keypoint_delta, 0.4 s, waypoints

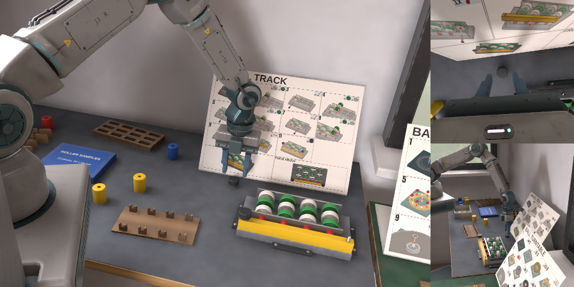R 95 596 907, 0 100 0, 97 0 -24, 45. Base. Camera 648, 3 50 87, 100 -7 0

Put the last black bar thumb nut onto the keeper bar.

R500526501505500511496500487 B500500500
